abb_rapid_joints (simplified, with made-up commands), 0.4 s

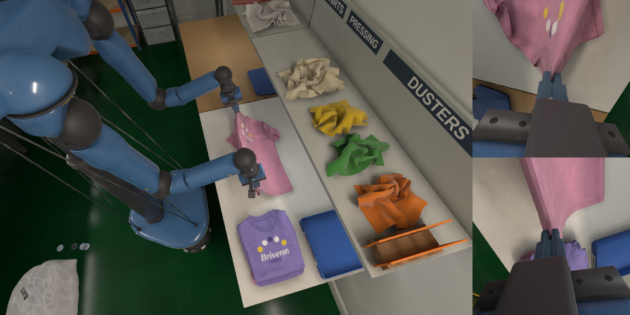R joints 5 7 108 1 -103 -95, 513 -246 147, 22 1 -98, 98 1 22, 4. L joints -7 8 106 -2 -102 -85, 519 170 147, 22 0 -98, -98 2 -22, 4. Torso joints 756. Base. Camera 380 -609 1002, 8 51 -86, 98 -21 -3
T_ROB_R: MoveAbsJ [4.7,7.3,107.6,1.4,-102.5,-94.8], v10, fine, tool0;
T_ROB_R: g_MoveTo 3.6;
T_ROB_L: MoveAbsJ [-6.7,8.3,106.4,-1.6,-102.2,-84.7], v10, fine, tool0;
T_ROB_L: g_MoveTo 4.0;
Set_torso [755.8];
Set_base [0.0,0.0,0.0];

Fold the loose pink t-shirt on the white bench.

T_ROB_R: MoveAbsJ [3.9,8.4,111.8,1.6,-101.3,-93.1], v150, fine, tool0;
T_ROB_R: g_MoveTo 0.0;
T_ROB_L: MoveAbsJ [-5.9,9.6,110.2,-2.4,-100.6,-85.4], v150, fine, tool0;
T_ROB_L: g_MoveTo 0.0;
Set_base [0.1,-0.1,0.0];
